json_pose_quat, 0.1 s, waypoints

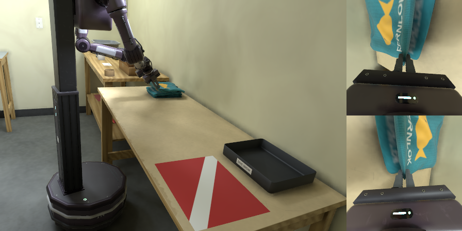R 504 -3 886, 56 -4 -83, 82 -12 56, 8. L 526 152 887, 54 -12 -83, -82 12 -56, 8. Base. Camera -418 -1490 1346, 55 76 -36, 82 -56 9
{"right": {"position": [0.504, -0.003, 0.886], "rotation": [0.208, 0.718, 0.632, 0.207], "gripper": 0.008}, "left": {"position": [0.526, 0.152, 0.887], "rotation": [0.175, -0.621, 0.728, -0.232], "gripper": 0.008}, "base": [0.000, 0.000, 0.000]}

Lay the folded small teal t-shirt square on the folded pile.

{"right": {"position": [0.498, -0.002, 0.882], "rotation": [0.210, 0.717, 0.632, 0.207], "gripper": 0.007}, "left": {"position": [0.521, 0.153, 0.883], "rotation": [0.175, -0.621, 0.727, -0.235], "gripper": 0.007}}
